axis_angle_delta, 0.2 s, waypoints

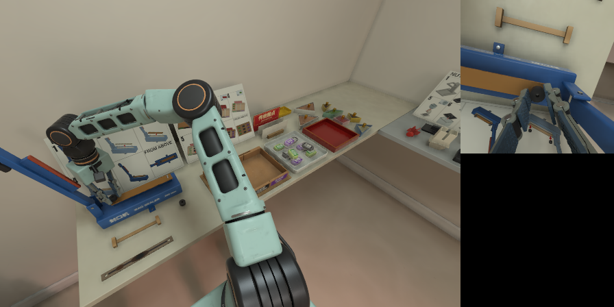R 548 237 109, 1 3 -100, -48 88 2, 25. Base. Camera -10 90 673, 62 -39 -68, -54 -84 0

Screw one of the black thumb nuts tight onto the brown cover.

position: 0.0 -0.1 -0.1; rotation: 0.00 0.04 -1.00 38.0; gripper: 0.0
base: 0.0 0.0 0.0
